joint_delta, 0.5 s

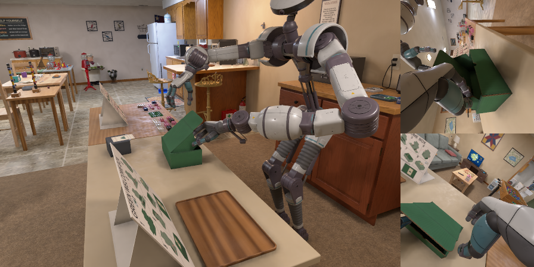R joints 103 45 -82 116 50 -78 68, 714 -87 259, 0 1 -100, 100 10 0, 69, tips 21 13 153, 29 103 154, 5 103 154. L joints 64 56 -67 114 8 -16 -11, 726 123 118, 87 -5 -50, -3 99 -16, 0, tips 21 -44 152, 30 -60 152, 7 -66 153. Torso joints 475. Base. Camera 1126 1207 586, -35 -87 -35, -93 38 -2

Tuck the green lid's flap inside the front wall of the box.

R488378481443439399645501t500500500i500500500m500500500 L500499500500500499500500t513475490i498518490m500506497 B500500500
